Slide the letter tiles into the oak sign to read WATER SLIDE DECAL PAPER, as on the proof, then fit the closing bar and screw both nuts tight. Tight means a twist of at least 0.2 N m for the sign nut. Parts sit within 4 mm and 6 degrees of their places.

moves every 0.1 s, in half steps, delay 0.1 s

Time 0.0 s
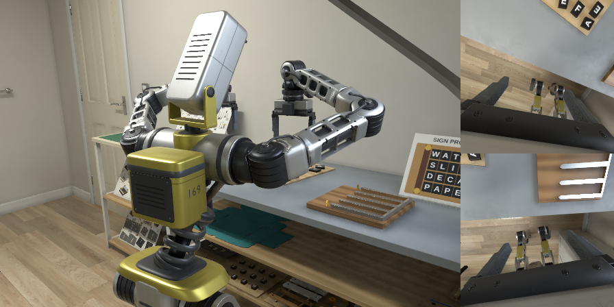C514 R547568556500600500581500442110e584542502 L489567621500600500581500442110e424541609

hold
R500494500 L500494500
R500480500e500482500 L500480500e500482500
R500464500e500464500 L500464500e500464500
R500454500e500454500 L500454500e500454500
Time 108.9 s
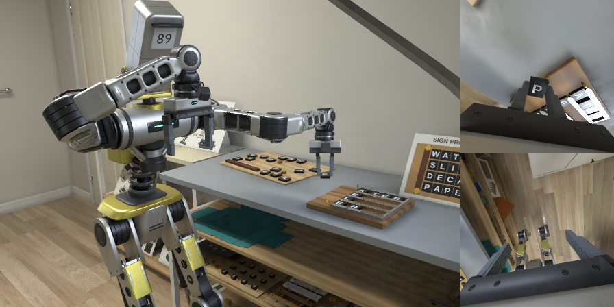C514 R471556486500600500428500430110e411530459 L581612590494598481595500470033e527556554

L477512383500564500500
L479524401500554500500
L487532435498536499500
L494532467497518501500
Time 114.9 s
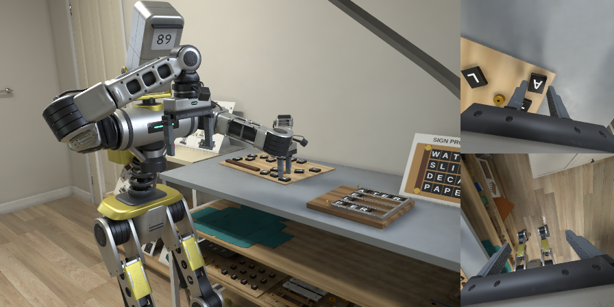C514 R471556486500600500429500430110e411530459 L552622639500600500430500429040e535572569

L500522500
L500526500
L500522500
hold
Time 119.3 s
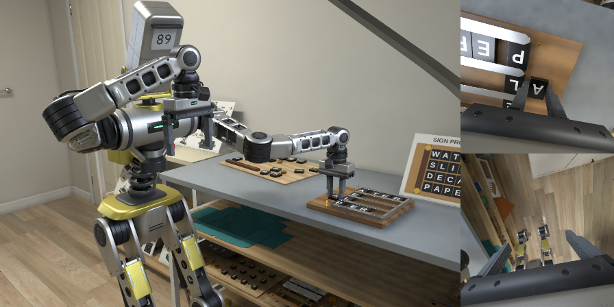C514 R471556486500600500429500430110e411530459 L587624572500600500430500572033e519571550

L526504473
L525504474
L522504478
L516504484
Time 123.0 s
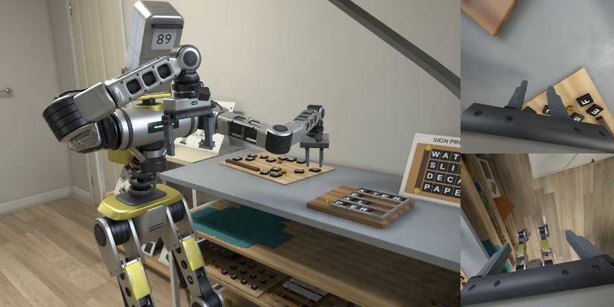C514 R471556486500600500429500430110e411530459 L580612635502600509403500524040e537570570

L474498634504470499500
L472500634506470500500
L472500634506470500500
L472500634506470500500e516488602
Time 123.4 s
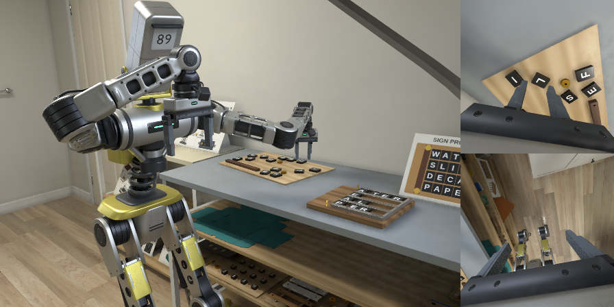C514 R471556486500600500429500430110e411530459 L574612664500599513400499501040e544570590

L472498634506468500500
L472498632506468500500
L472500634506470500500
L472502632506470500500
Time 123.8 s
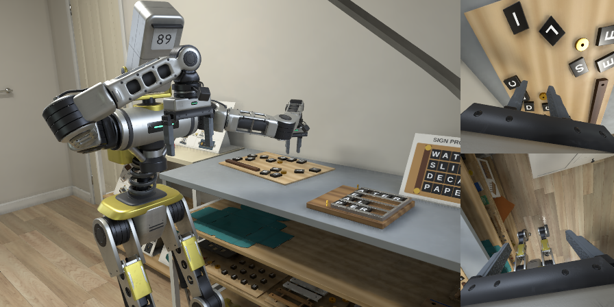C514 R471556486500600500429500430110e411530459 L568612693496599516402499478040e546568614

L472504627506472502500
L475516612506474502500
L482538582504482499500
L493548548504490499500
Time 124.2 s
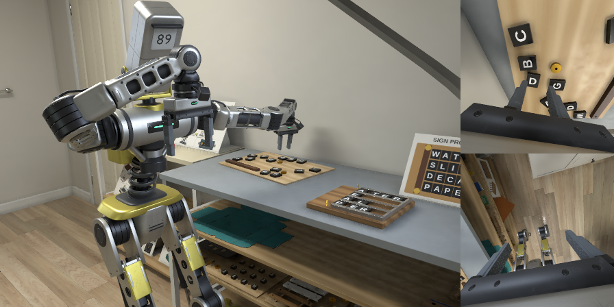C514 R471556486500600500429500430110e411530459 L562614719491598518409499459040e539563641

L500538521
L503524505
L503512499500500500500
hold
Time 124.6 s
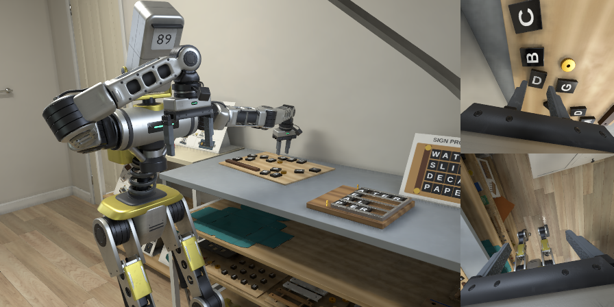C514 R471556486500600500429500430110e411530459 L561621723491598519410500456040e534563649

hold
L500512500
L502524501
L502526501
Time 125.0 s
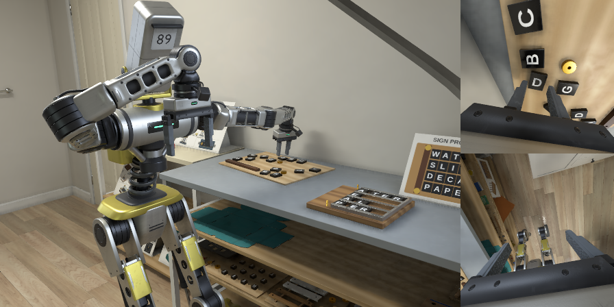C514 R471556486500600500429500430110e411530459 L561623723491598519410500456040e533563649

L502522501
L500514500
hold
hold
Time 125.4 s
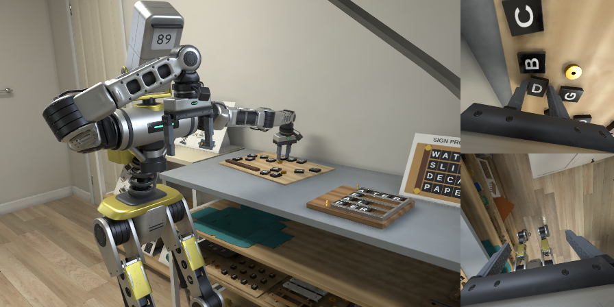C514 R471556486500600500429500430110e411530459 L562627723491598519410500456040e532564650

hold
L500500500500500500485
hold
hold
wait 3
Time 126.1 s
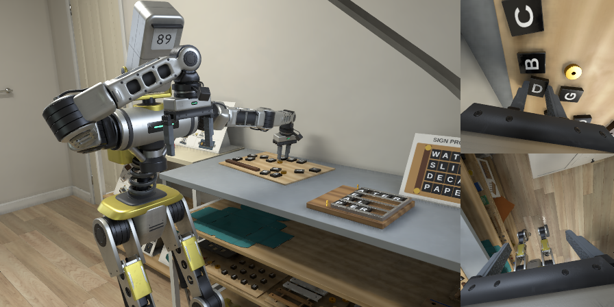C514 R471556486500600500429500430110e411530459 L562627723491598519410500456033e532564650

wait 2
L500494500
L500482500
L501460498
L501434498
L500430494500496500500
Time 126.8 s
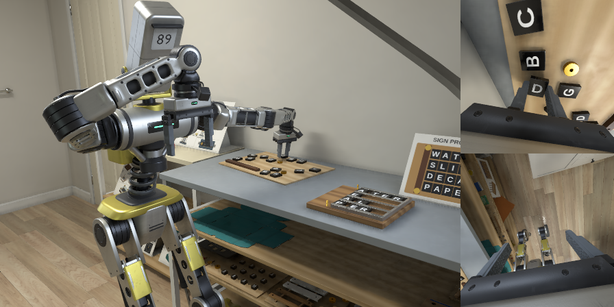C514 R471556486500600500429500430110e411530459 L562623723491598519410500456033e533563649

L501450484500492500500
L510476455500484500500
L519492420500470500500e541518425
L524500392500460500500e544522403
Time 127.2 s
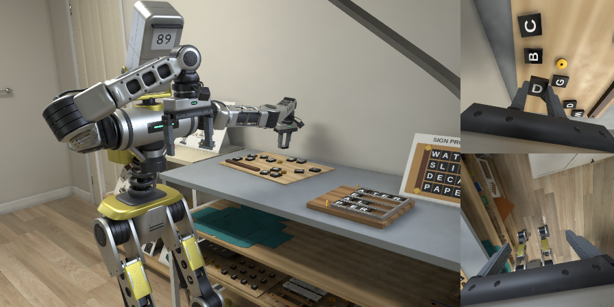C514 R471556486500600500429500430110e411530459 L562612719490598518413500450033e537562644

L527500376500452500500e538520397
L529500371497450501500e527512397
L530502369497450501500
L528502368499450502500
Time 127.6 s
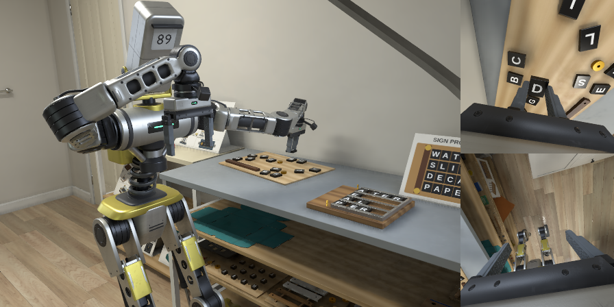C514 R471556486500600500429500430110e411530459 L569611690484598513437501422033e546567616

L528502368499448502500
L530502369497448501500
L529502371497450501500
L529502371499450502500e493472416
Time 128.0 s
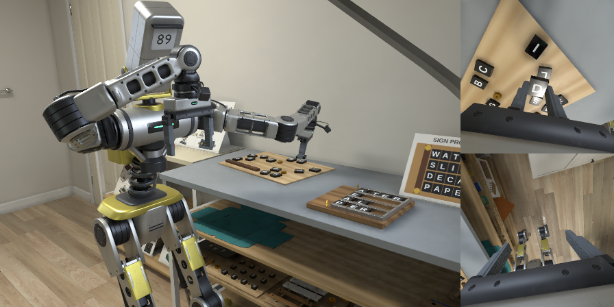C514 R471556486500600500429500430110e411530459 L576611662480598506471500404033e546567597

L530502369500450500500e492464420
L532500367500450500500e487474429
L532500369500450500500e483484436
L532500369498448499500e481484441
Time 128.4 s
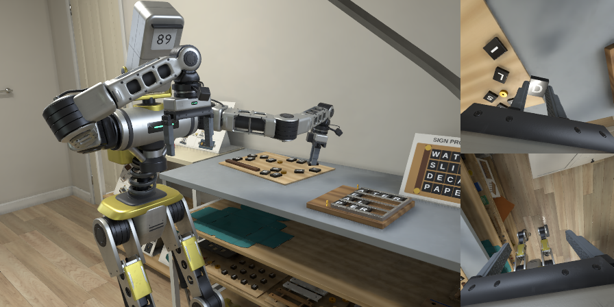C514 R471556486500600500429500430110e411530459 L582612634479598499508501400033e543561580

L532500369498448499500e478484445
L532500369500450500500e477484448
L533500370500450500500e479482455
L532506376498452499500
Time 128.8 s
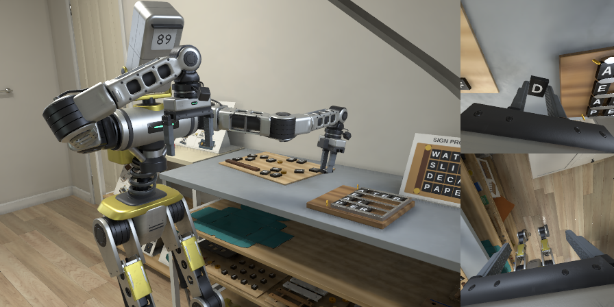C514 R471556486500600500429500430110e411530459 L588612609481598492540501408033e539559572

L528518387498456499500
L522526412500464500500
L515532448500478500500
L507528477498490499500
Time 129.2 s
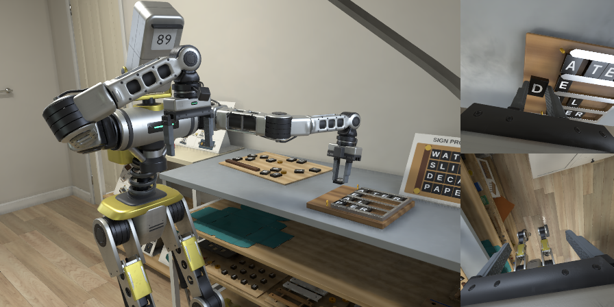C514 R471556486500600500429500430110e411530459 L594616584484598486568501426033e536559565

L502514494
hold
L500500500
L500500500
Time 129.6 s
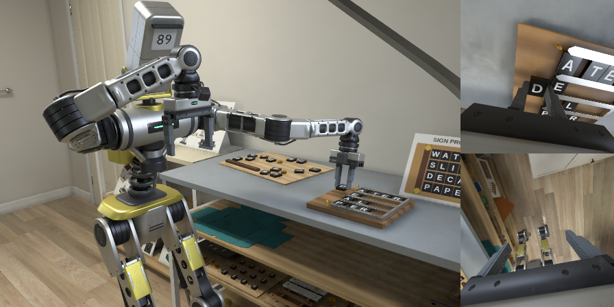C514 R471556486500600500429500430110e411530459 L595618582485598485570500428033e536559565

L500504500
L497510501
L497520501
L500528500
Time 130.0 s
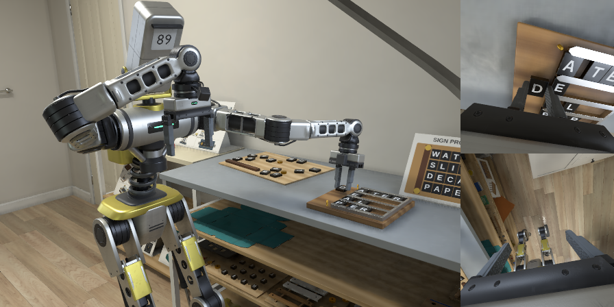C514 R471556486500600500429500430110e411530459 L595621582485598485569500428033e535561565

L501524498
L503512497
L509504492
L515504486
